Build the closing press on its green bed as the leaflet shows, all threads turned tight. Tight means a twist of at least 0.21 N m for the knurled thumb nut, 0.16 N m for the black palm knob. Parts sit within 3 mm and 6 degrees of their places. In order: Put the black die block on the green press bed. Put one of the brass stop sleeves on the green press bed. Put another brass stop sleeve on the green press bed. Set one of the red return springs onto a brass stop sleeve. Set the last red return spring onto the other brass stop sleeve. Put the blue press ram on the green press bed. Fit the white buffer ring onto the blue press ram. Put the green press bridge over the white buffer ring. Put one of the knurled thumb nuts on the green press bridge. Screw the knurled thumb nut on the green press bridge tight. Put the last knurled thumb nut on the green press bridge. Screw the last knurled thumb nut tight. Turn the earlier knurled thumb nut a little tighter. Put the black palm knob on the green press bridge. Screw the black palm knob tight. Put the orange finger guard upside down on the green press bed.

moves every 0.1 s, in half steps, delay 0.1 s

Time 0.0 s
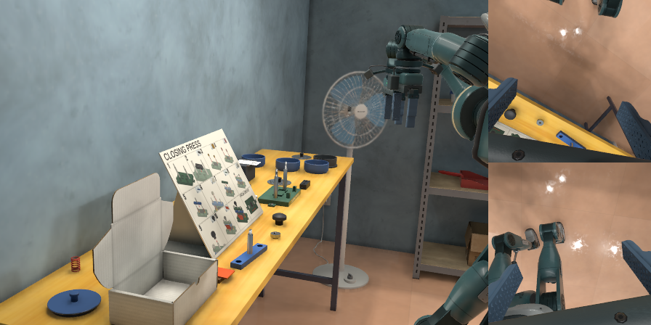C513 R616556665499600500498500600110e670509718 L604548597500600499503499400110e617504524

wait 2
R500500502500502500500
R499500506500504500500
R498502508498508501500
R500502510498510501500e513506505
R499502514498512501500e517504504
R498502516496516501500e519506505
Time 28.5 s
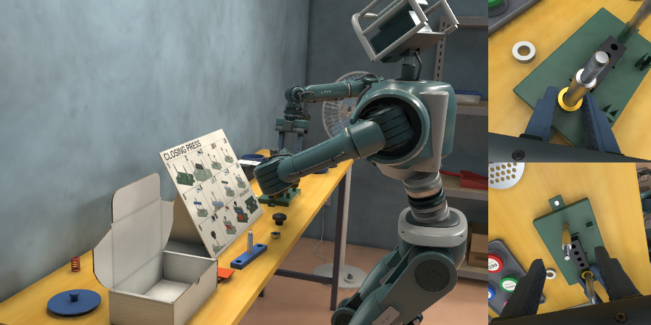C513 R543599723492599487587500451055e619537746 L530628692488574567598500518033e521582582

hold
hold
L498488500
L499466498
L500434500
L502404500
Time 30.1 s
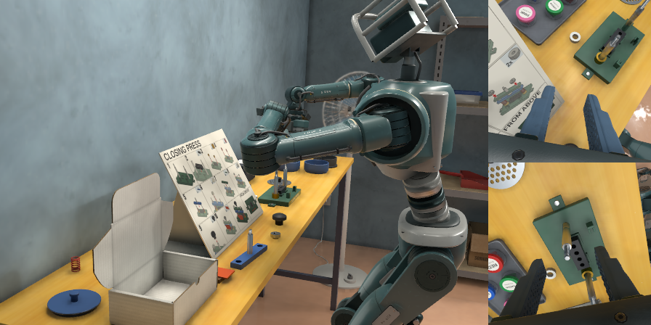C513 R543599723492599487587500451055e620537746 L516589649491579560599500515033e512559543

L456472378490502498500e533468389
L454472376490502500500e542468395
L454472378492504500500e549472399
L454472376492504498500e556474405
L454472376490502498500
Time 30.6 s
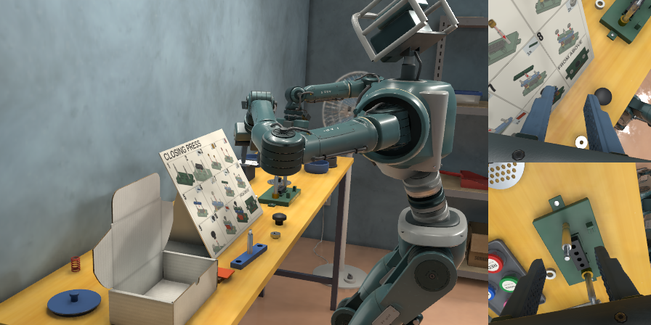C513 R543599723492599487587500451055e619537746 L506582620493583555599500512033e521553520

L456470378490502500500
L456472378492504500500
L456470378492504500500
L454472378492502498500
L456470378490502498500
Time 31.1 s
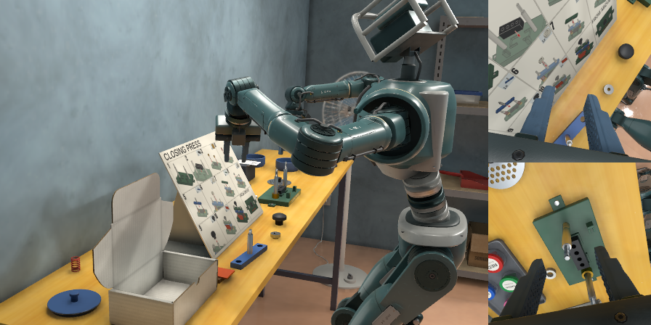C513 R543599723492599487587500451055e619537746 L495574588495587549600500509033e536548502

L456470378490502500500
L456470378492504500500
L456472378492504500500
L456472378490502500500
L457472382490502500500
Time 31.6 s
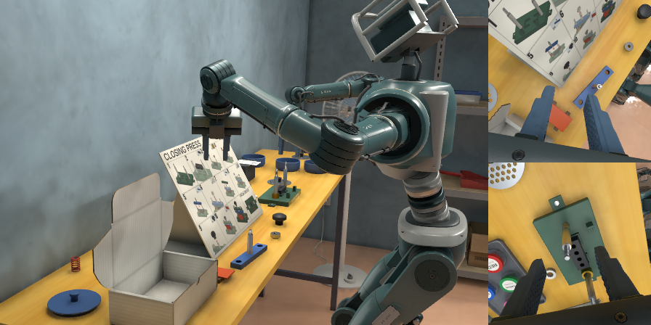C513 R543599723492599487587500451055e619537746 L484566556498590543600500506033e544545496

L459472389492502500500
L465478407492502500500
L473484432494502501500
L483492461
L492496484
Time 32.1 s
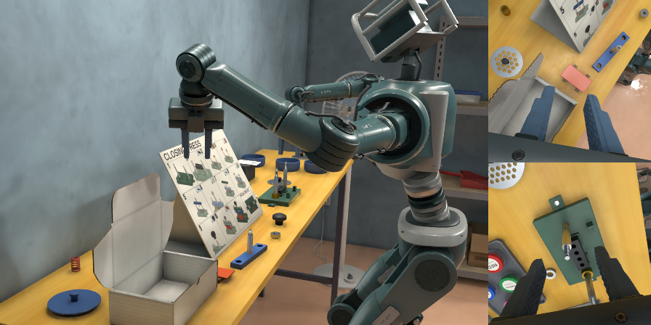C513 R543599723492599487587500451055e619537746 L476560532499592538600500504033e542544498

hold
hold
hold
B502498500
B511492500
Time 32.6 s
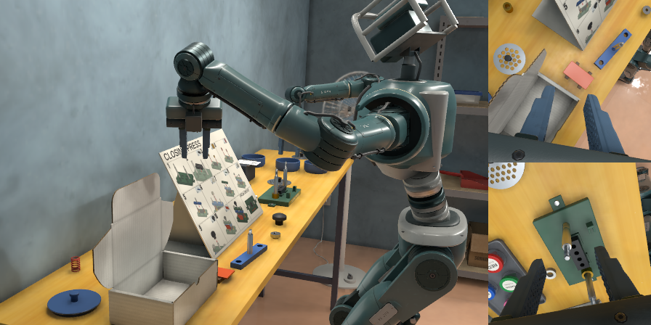C513 R543599723492599487587500451055e619537746 L475559531499593537600500504033e541544498

B524484500
L497502505498500500500 B536477499
B544471499
B547468499
B547468499
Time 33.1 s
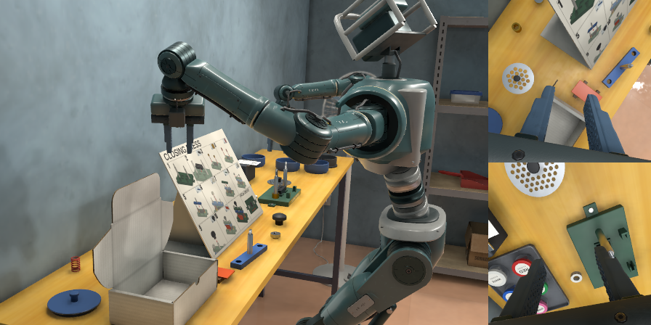C513 R530599741492599487587500451055e607537764 L462560549499593537600500504033e528544516

B543471499
L500500498 B535477499
B524484499
B511492500
hold
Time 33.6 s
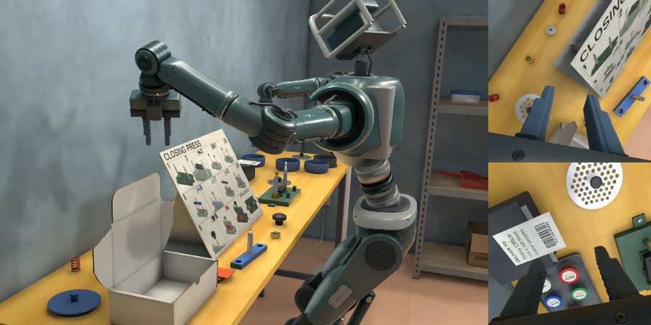C513 R518599757493599487587500450055e596537779 L450560565499593537600500504033e516544531

hold
hold
hold
hold
hold
hold
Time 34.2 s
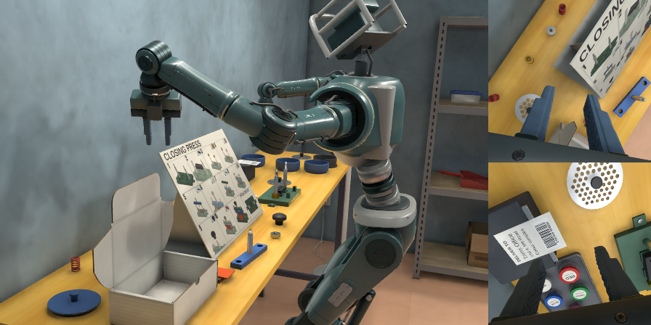C513 R519599757492599487587500450055e596537780 L451560564499593537600500504033e516544532

hold
Re500502500 Le505488497
Le509482496
Le509480496
hold
Le507486498
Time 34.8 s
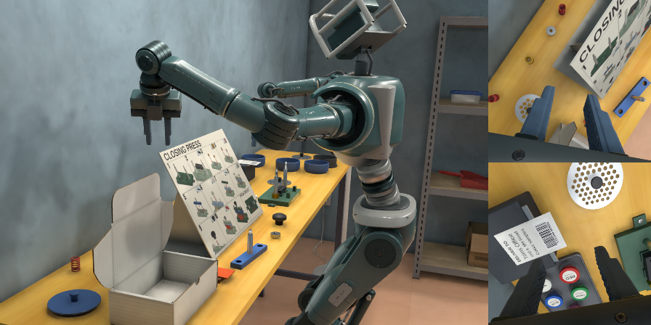C513 R519599757492599487587500450055e596538780 L451560565499593537600500504033e517541531

L500500500
Le509480498
L500500500
Le507486498
Le504484499
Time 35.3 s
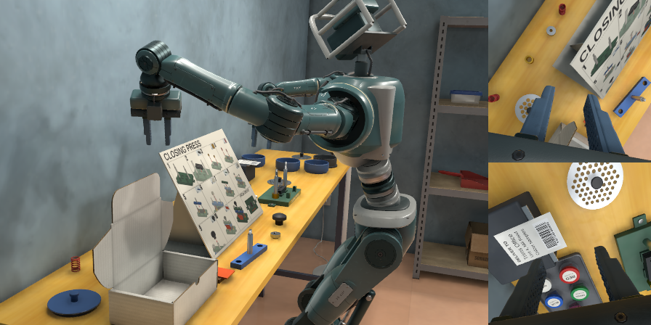C513 R519599757492599487587500450055e596538780 L451559565499593537600500504033e519537530

Le504482499
L500498500e509486498
Le509484498
Le506482499
hold
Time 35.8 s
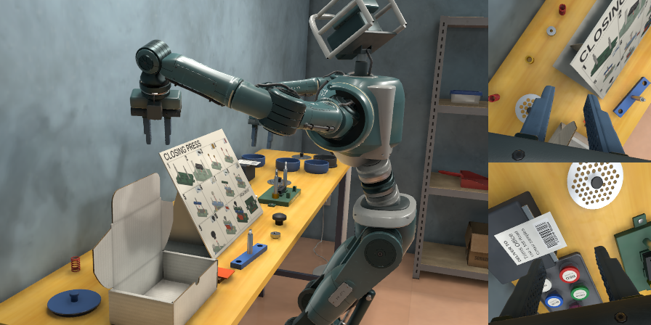C513 R519599757492599487587500450055e596537780 L451559565499593537600500504033e521533530

hold
hold
L490518498498498501510
L480538497496494501500e495498503
L468562496496494499500
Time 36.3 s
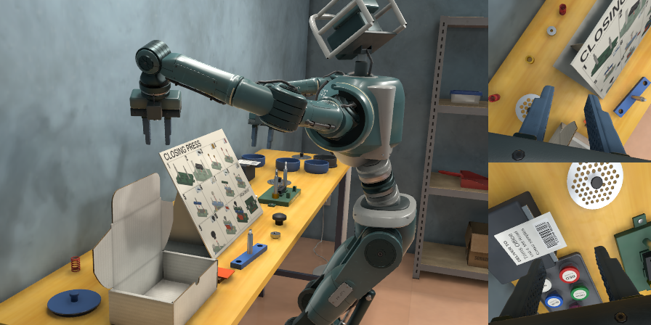C513 R519599757492599487587500450055e596538780 L450561564498593537600500504039e521532530

L460574494
L452584493504506501500
L448586494512512503500
L447590508520508503500
L449594525524494502500
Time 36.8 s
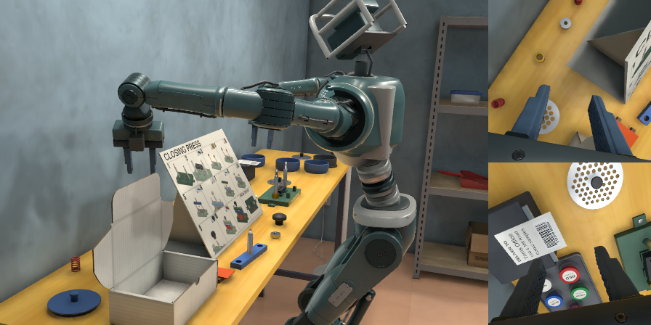C513 R519599757492599487587500450055e596538780 L438582563499591540600500502043e512534536

L454594536518472502500
L461592540508456502500
L468586540500448500500
L471580536498448500500
L471576534496450499500
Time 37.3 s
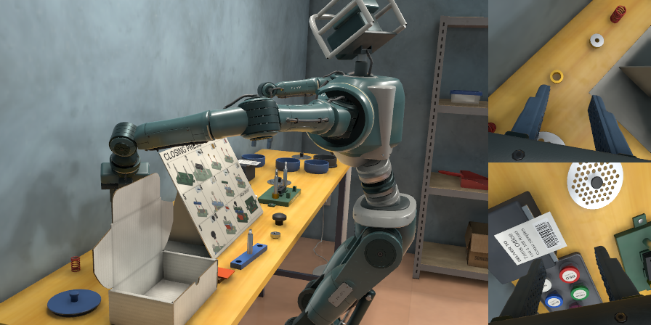C513 R519599757492599487587500450055e596538780 L428604571487587547596500527043e508539539

L474570529496454499500
L480556524496462499500e487518511
L486542517499472498500e487520511
L493524511499484498500e497512505
Le500502502
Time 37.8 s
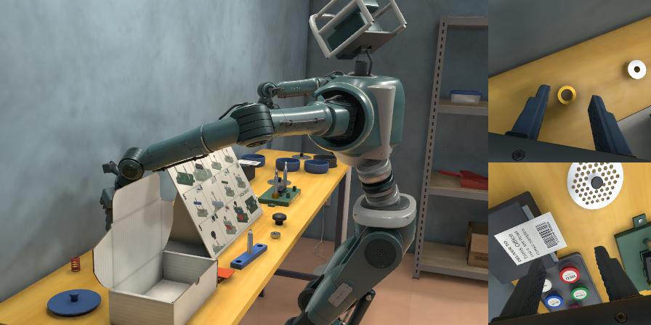C513 R519599757492599487587500450055e596537780 L422621578473589536580500560043e505544542

hold
hold
hold
hold
L498514500
L498528501
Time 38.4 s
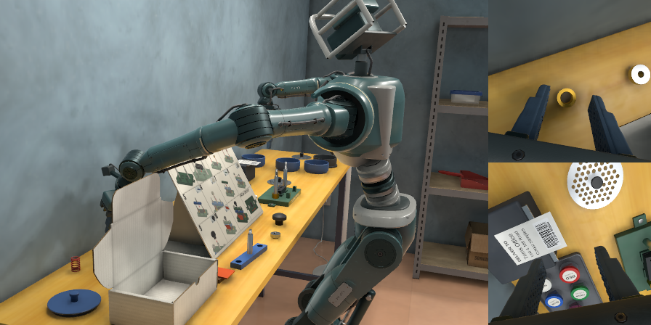C513 R519599757492599487587500450055e596538780 L422622578472589535578500562043e505544542

L500540502
L500540502
L500536500
L500528500
L500516500
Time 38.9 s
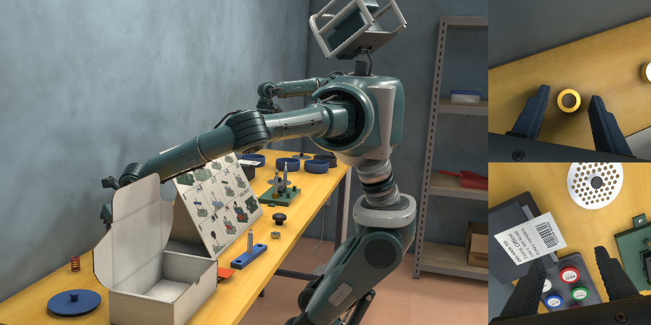C513 R519599757492599487587500450055e596538780 L422630578472589535578500562043e502548544

hold
hold
L500500500
L500500500500500502460
L500500500500500502460
L500500500500500500460
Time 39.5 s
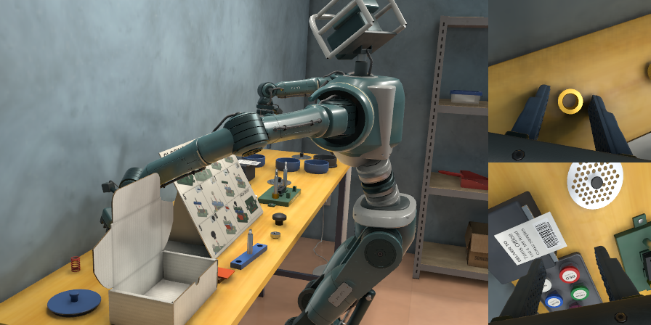C513 R519599757492599487587500450055e596538780 L422633578472589535578500562043e502549545

L500500500500500500465
L500500500
hold
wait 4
L500498500
L500480500
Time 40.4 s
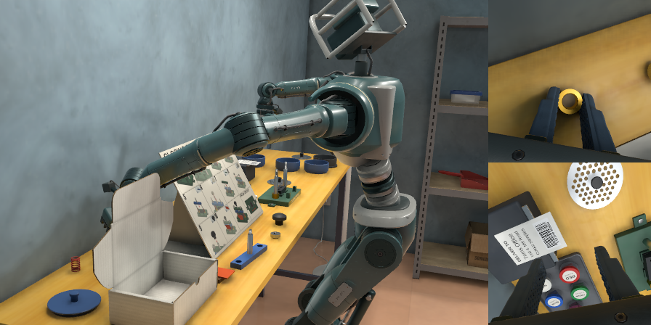C513 R519599757492599487587500450055e596538780 L422632578471589535578501562023e502549545

L500456500502504500500
L498434500506516501500
L498424501507526504500
L499416504509534506500
L502412507509538506500
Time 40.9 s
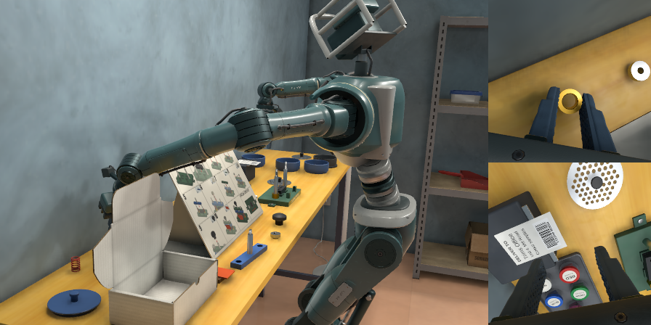C513 R519599757492599487587500450055e596538780 L421620578474588540584500554023e504546542

L507408512509540504500
L510406517510542502500e491474512
L515406524510542502500
L521408532508540502500
L528416538506538499500
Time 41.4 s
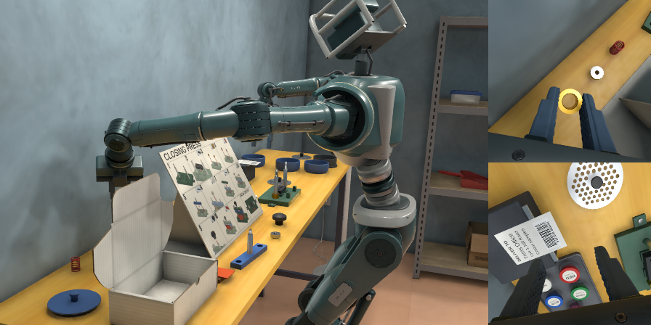C513 R519599757492599487587500450055e596537780 L423596582488583555598501521023e504540543

L533418543506536499500
L540426549504532499500
L550430557502530499500
L560434568500528498500
L570438577500526500500
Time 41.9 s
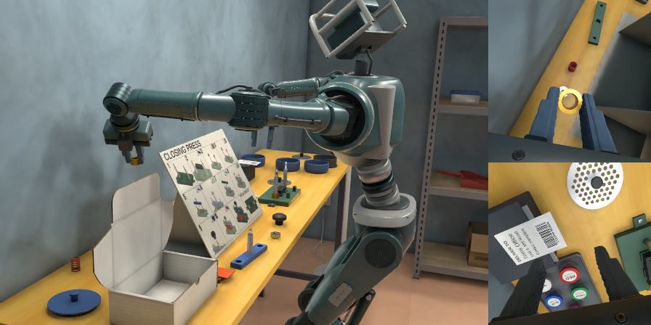C513 R519599757492599487587500450055e596537780 L433576594506580559599500490023e503535545

L579446583500522500500e514476491
L582454586500518500500
L583464584500514498500
L579472581500510498500
L578480579500508500500
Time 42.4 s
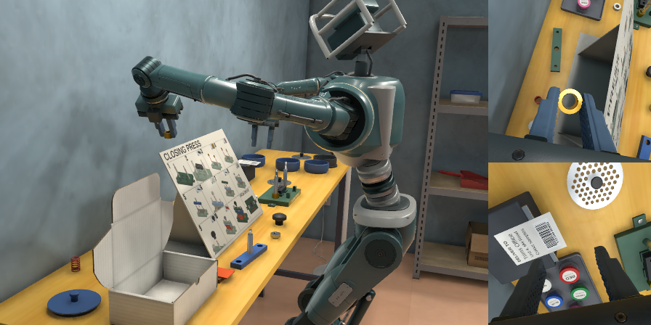C513 R519599757492599487587500450055e596538780 L452562615517581557596500471023e505530544

L576486576502508500500
L578492577500508500500e496486509
L576498576500508498500e492482517
L574504576500506500500e489480522
L574510578500506500500
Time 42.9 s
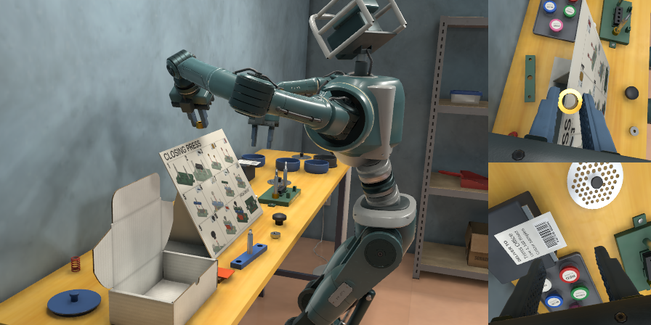C513 R519599757492599487587500450055e596538780 L472559636521581555593500464023e504526546

L574516578500506500500
L574524578500508500500
L575532582498508500500e473480553
L576538586498508501500e469476567
L577546591498508501500e468476583
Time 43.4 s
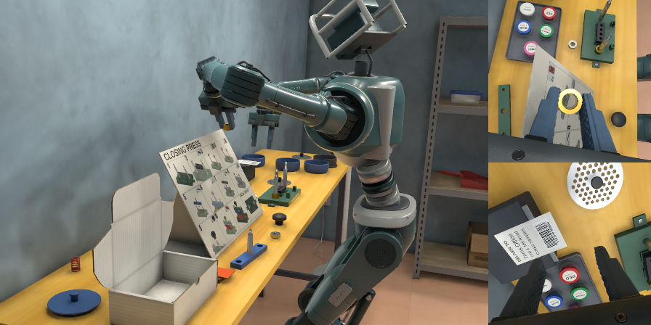C513 R519599757492599487587500450055e596538780 L491564657524582552591500459023e498522556

L576552593496508501500
L572558592495508503500
L571562589495508503500
L569562589495508503500
L570564591495508505500e496490635
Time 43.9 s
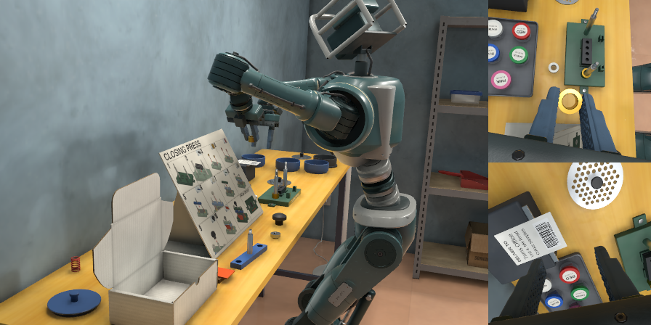C513 R519599757492599487587500450055e596537780 L510578681526584547588500452023e490517582

L570564593495508505500e509492640
L570564593493508504500
L569560589493506504500
L567552582495506505500
L552538564497504503500
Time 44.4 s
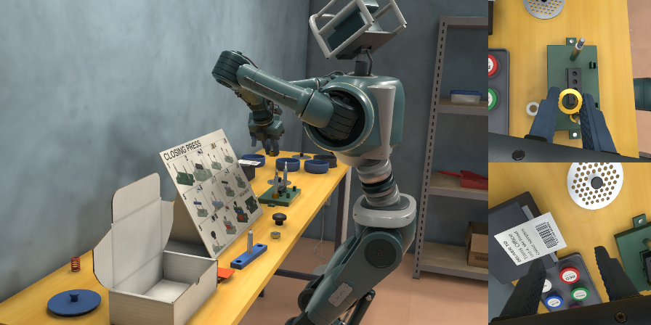C513 R519599757492599487587500450055e596537780 L529595704526588539584499446023e492517617

L534526545497502503500
L513512524
hold
hold
hold
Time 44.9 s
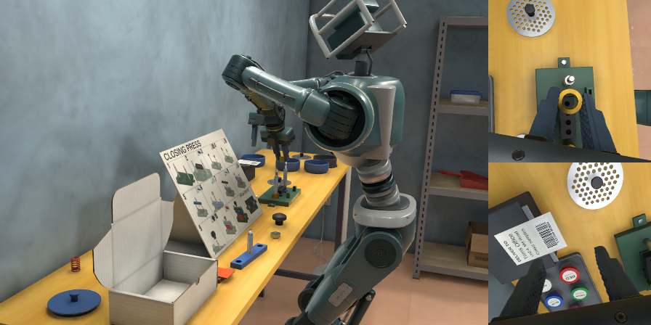C513 R519599757492599487587500450055e596537780 L537601715525590537583500444023e498520632

L500500500
L501500502
L511500515500502500500
L520506528
L520526528
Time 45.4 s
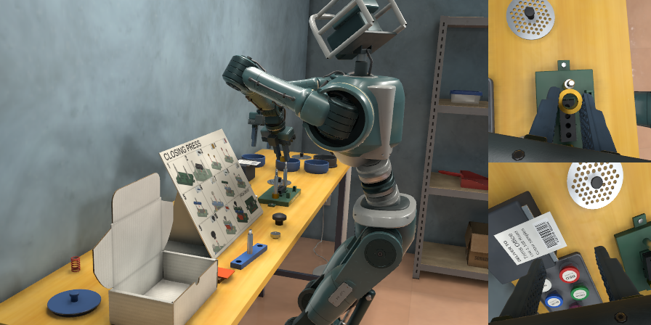C513 R519599757492599487587500450055e596537780 L539601717525590536582500443023e499521634

L512544517502500500500
L503548505
L500540502
L500544500
L500554500
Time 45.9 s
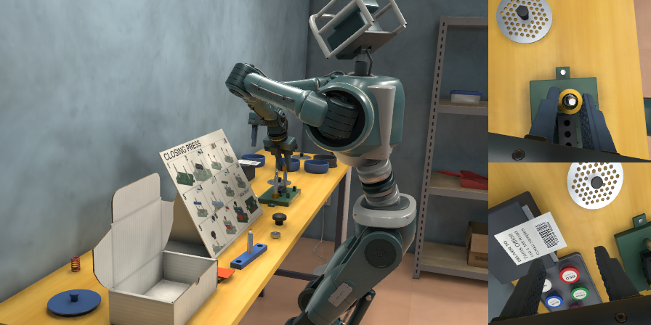C513 R519599757492599487587500450055e596537780 L540611720525589537582500443023e500526639

L500562500
L500564500e496554509
L500556500e491560502
L498544500e492550498
L498524500e496530499
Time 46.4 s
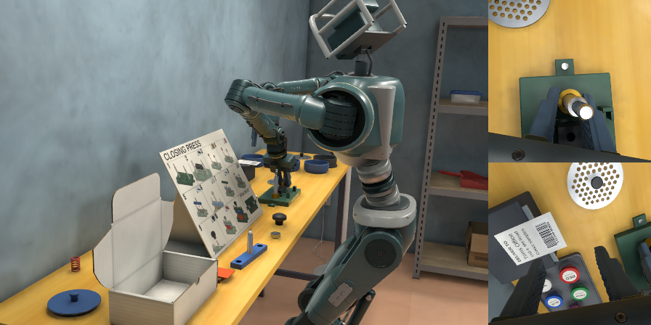C513 R519599757492599487587500450055e596538780 L540626720525589537582500443023e499538641

L500508500
hold
hold
L500504500500500500518
hold
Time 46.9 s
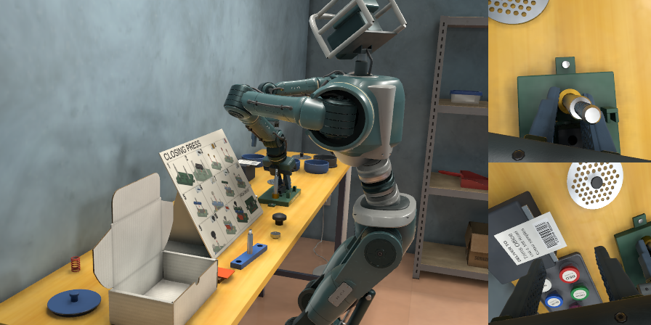C513 R519599757492599487587500450055e596537780 L540628720525589537582500443024e499541641

hold
L504502499498500500500
hold
hold
L502498499
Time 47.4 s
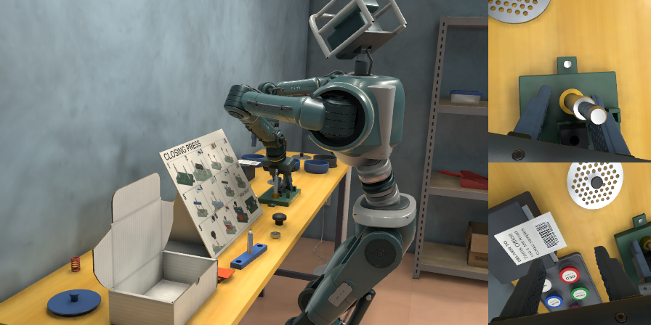C513 R519599757492599487587500450055e596537780 L540628720525589537582500443041e499542641

L502478499
L500448500
L500412500
L497388495
L478390470500494500500
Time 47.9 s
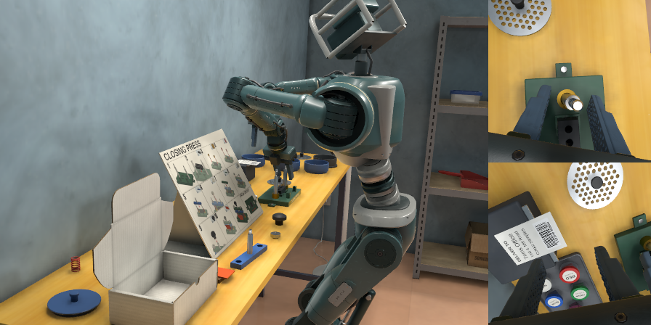C513 R519599757492599487587500450055e596537780 L540612719525589537582500443041e497532637

L459404441500486500500
L442420418500480498500
L432430405502478499500e474438380
L429436401502474499500
L428436400502472499500
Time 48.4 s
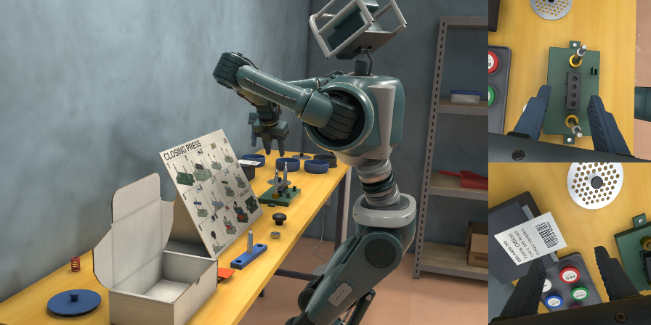C513 R519599757492599487587500450055e596537780 L528592702519589542590501456041e492518617

L426438400500472498500
L426440400500472498500
L424442399500468498500e522486359
L420444396502466499500e535494364
L420448398502466500500
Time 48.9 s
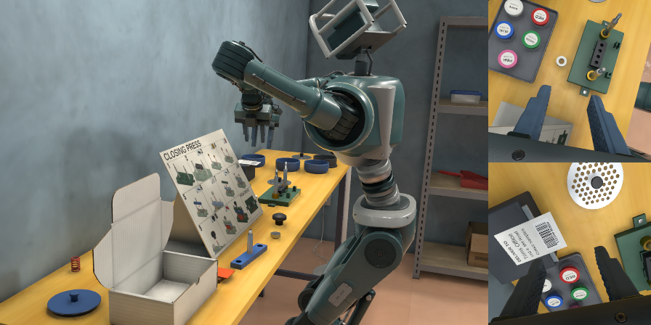C513 R519599757492599487587500450055e596538780 L507575673507587548599500485041e495510573

L418450398500466500500
L419458400500468500500
L420464404500468498500
L423472409500468500500e542528428
L425476412498468500500e542524438
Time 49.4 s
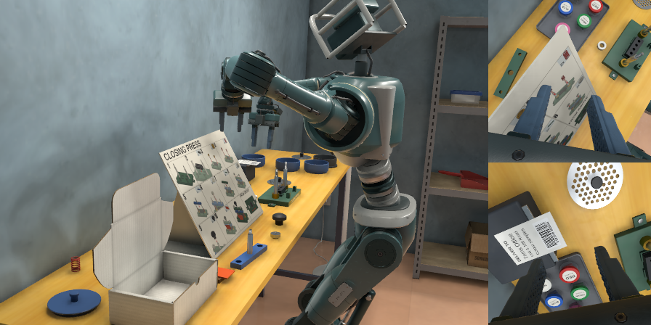C513 R519599757492599487587500450055e596538780 L489564650495586550599500511041e505516551

L426480414498468500500e537526447
L424484414498468500500e532530454
L421488411498468500500e530530460
L420492406498466500500e526530467
L416498404498464500500e524532471
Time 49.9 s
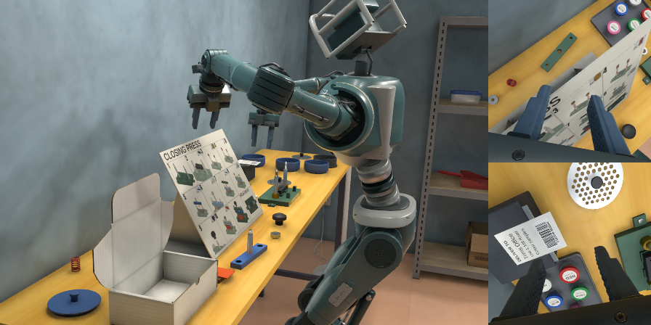C513 R519599757492599487587500450055e596537780 L470560627481587546592500538041e514523537

L414504403498462500500e520526476
L417512408498464500500e514518485
L423516411498464500500
L426522414498464500500
L427528412498464500500
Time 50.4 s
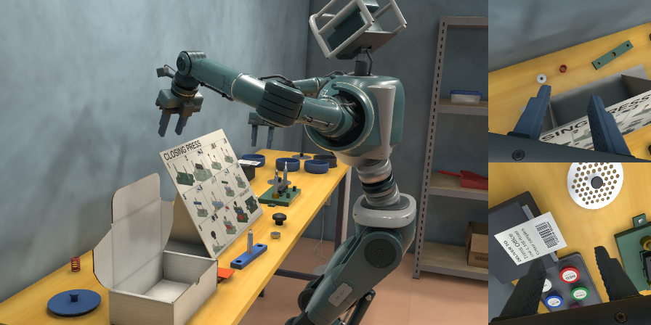C513 R519599757492599487587500450055e596537780 L450562602469588537575499566041e519530531

L421538409498460500500
L420548406498456500500
L422558405500454502500
L428564408500452502500
L435570418500454502500
